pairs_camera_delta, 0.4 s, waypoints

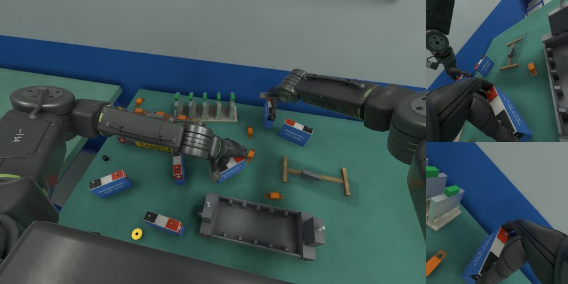R 220 -133 731, 1 57 82, 7 -82 57, 81, tips 14 -13 102, 18 97 100, 3 96 103, -10 88 102, -24 87 86. L 51 69 589, 0 57 82, -87 41 -29, 81, tips 14 14 102, 18 -97 100, 3 -95 104, -10 -86 102, -24 -85 87. Base. Head 12 55. Camera 1470, 0 -57 -82

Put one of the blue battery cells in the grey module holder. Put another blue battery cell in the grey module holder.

R: position x=+0 y=+8 z=-99 rotation rx=-0.2 ry=+1.2 rz=+1.7 thumb thumb_x=-1 thumb_y=+26 thumb_z=+3 index index_x=-1 index_y=-25 index_z=+6 middle middle_x=+1 middle_y=-16 middle_z=+2 ring ring_x=+0 ring_y=+0 ring_z=+0 little little_x=+0 little_y=+0 little_z=+0 | L: position x=+4 y=-22 z=-20 rotation rx=+0.3 ry=-8.9 rz=-13.2 thumb thumb_x=-2 thumb_y=-27 thumb_z=+3 index index_x=-1 index_y=+28 index_z=+7 middle middle_x=+1 middle_y=+19 middle_z=+2 ring ring_x=+0 ring_y=+0 ring_z=+0 little little_x=+0 little_y=+0 little_z=+0 | base forward=+0 left=+0 turn_left=+0.0 | head pan=+0.2 tilt=+0.0
